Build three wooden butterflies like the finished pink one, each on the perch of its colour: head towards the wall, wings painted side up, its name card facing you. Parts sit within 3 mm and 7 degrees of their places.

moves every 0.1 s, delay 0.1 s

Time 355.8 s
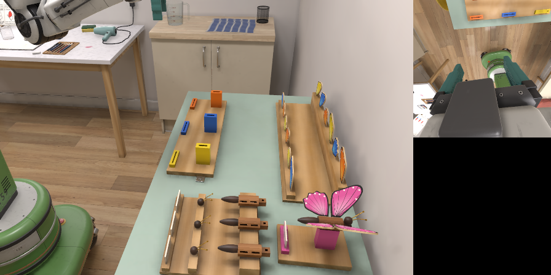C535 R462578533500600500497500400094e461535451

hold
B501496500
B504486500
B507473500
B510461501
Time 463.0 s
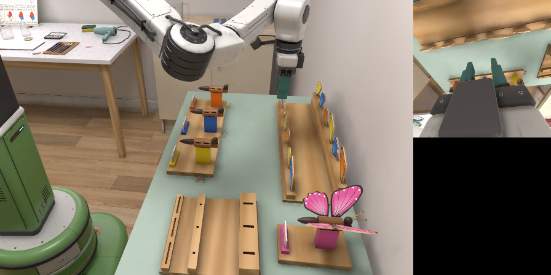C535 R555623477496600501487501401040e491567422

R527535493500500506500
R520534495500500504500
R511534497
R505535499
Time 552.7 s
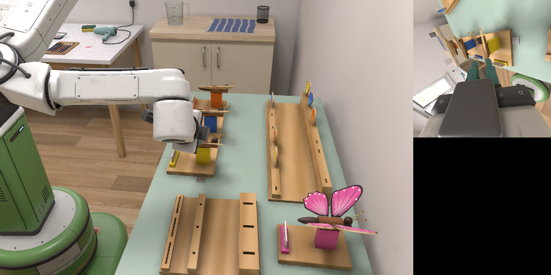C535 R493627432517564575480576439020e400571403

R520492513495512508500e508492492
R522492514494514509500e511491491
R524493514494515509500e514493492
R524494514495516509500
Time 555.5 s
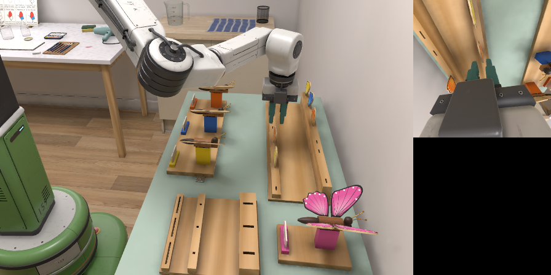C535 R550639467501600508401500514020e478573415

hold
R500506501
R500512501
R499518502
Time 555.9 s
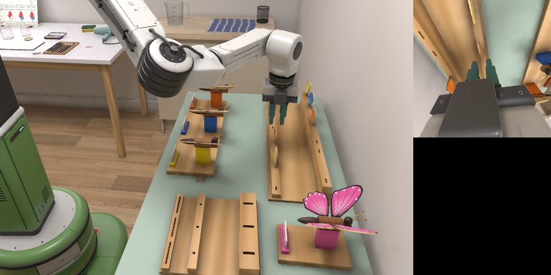C535 R550640467501600508401500514020e478574415

R500520502
R500518502
R500512501
hold
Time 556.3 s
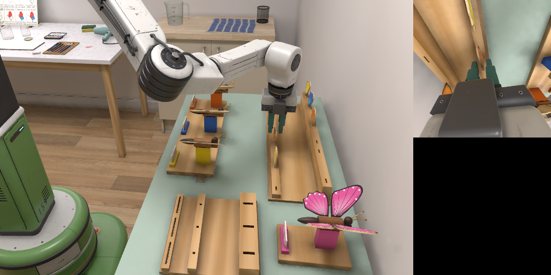C535 R550648468501600508401500514020e477578418

R500501500
R500500499
R500500499500500500480
hold
hold
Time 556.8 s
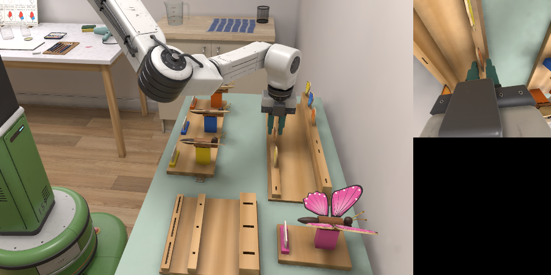C535 R550649468501600508401500514020e477578418

hold
hold
hold
hold
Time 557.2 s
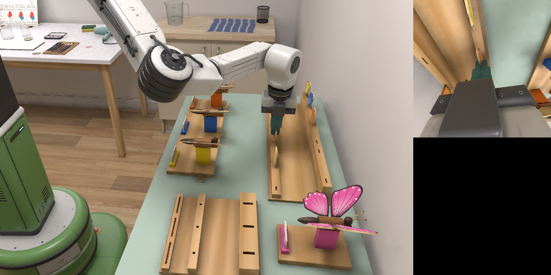C535 R550649468501600508401500514003e477578418

hold
R500499501497500500500
R500497503493500501500e511493503
R500492503493500501500
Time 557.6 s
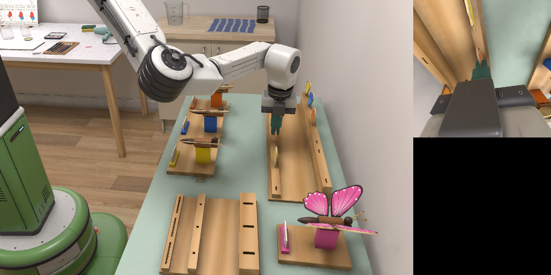C535 R550649468501600506401500514002e477578419

R500485502
R500484500
hold
R499498500
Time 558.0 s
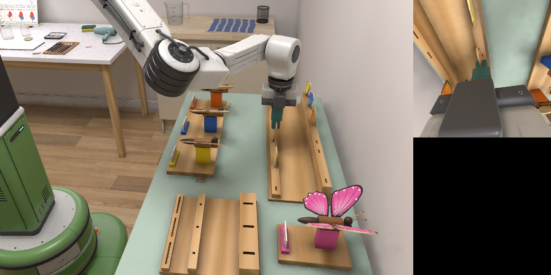C535 R550644469500600500401500514002e481575419

hold
hold
R500493501500499500500
R499485503499498501500
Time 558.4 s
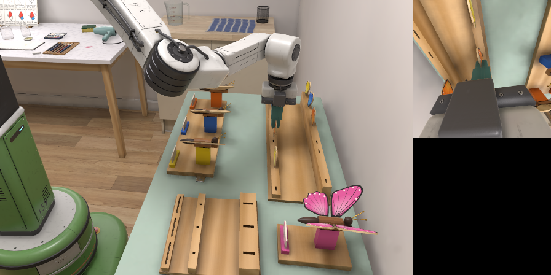C535 R550643469500600500401500514002e480575419

R496478508498496502500e510487499
R494477512497494503500e513485501
R494482512498494503500e512489503
R494488511498495503500
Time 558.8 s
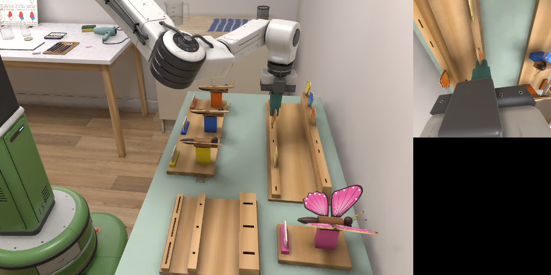C535 R548634473497600497400497507002e484571418

R493488514497493504500
R491486518496491505500
R489483523495488507500
R486481528494486508500e526483518
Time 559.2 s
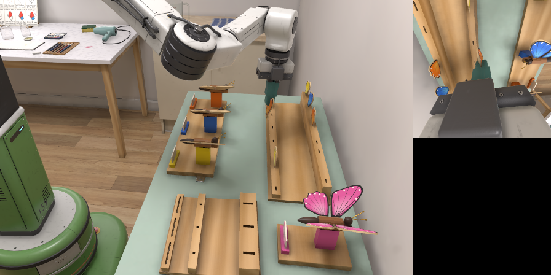C535 R545629479491599492401491496002e489567421

R485481530494485508500e532472521
R485483530494484508500e534462523
R486485530494484509500e533462528
R486487530494485509500e530468533
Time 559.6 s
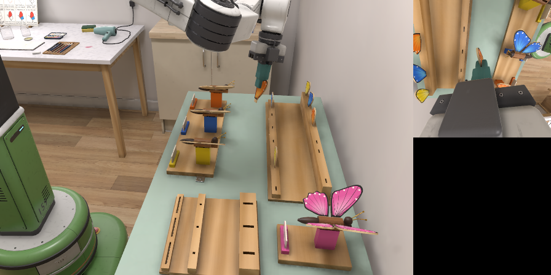C535 R539621492483596479406478474002e503556430

R486489529494485508500e527468536
R486490529494485508500e525467541
R486492530494485508500e521474544
R486494530494485508500e517480546
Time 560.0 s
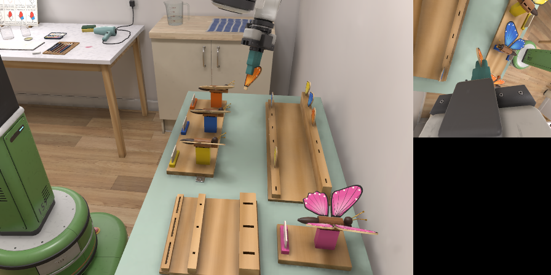C535 R533617505477591466418463457002e515541445

R487496529494485508500e514483549
R487498530494485508500e511483552
R487501530494485508500e507492552
R487502529494484508500e503497550
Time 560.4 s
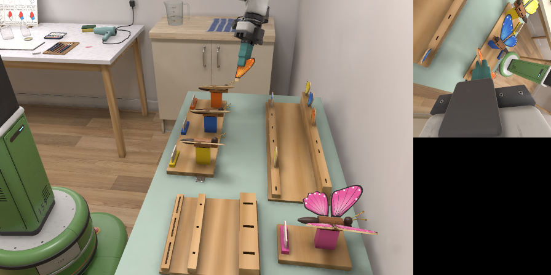C535 R527616518476584452435449444002e522533466

R487505529494484508500e500497552
R488506530494485508500e497503551
R488508530494485508500e493508551
R487510530494485508500e489505554
